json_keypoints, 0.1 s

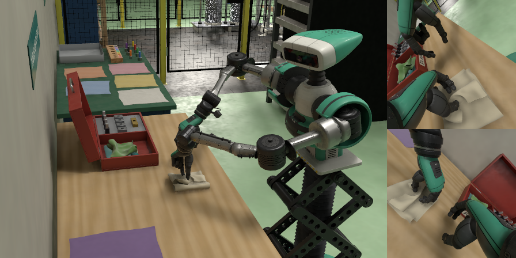R 499 -194 88, 0 0 -100, 99 14 0, 44, tips 15 18 124, 24 76 126, 6 76 125, -10 40 66, -21 39 59. L 542 -62 29, -1 17 -99, 0 99 17, 25, tips 15 -27 124, 24 -66 125, 6 -67 125, -10 -40 66, -21 -39 59. Base. Camera 955 1486 951, -25 -88 -41, -96 26 2
{"right": {"points": [499.1, -194.0, 208.0, 467.7, -198.7, 88.0, 530.9, -190.0, 88.1], "thumb": [15.0, 17.5, 124.4], "index": [24.1, 76.3, 125.6], "middle": [6.2, 76.3, 125.1], "ring": [-9.8, 40.2, 65.7], "little": [-21.5, 39.4, 59.1]}, "left": {"points": [543.1, -82.4, 147.5, 542.0, -39.9, 33.0, 541.9, -83.9, 25.4], "thumb": [15.0, -26.9, 124.1], "index": [23.9, -66.4, 125.0], "middle": [6.3, -66.7, 124.9], "ring": [-9.8, -40.1, 65.7], "little": [-21.4, -38.8, 59.2]}, "base": [0.0, 0.0, 0.000]}

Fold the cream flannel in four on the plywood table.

{"right": {"points": [499.1, -193.9, 208.1, 467.6, -198.6, 88.0, 530.9, -189.9, 88.1], "thumb": [15.1, 17.3, 124.4], "index": [24.1, 75.9, 125.6], "middle": [6.2, 75.9, 125.0], "ring": [-9.9, 40.1, 65.7], "little": [-21.2, 39.0, 58.3]}, "left": {"points": [542.3, -73.4, 167.3, 542.1, -36.7, 50.9, 542.0, -81.0, 45.5], "thumb": [15.0, -27.0, 124.1], "index": [23.9, -66.3, 125.0], "ring": [-9.8, -40.1, 65.6], "little": [-20.8, -39.6, 58.5]}}
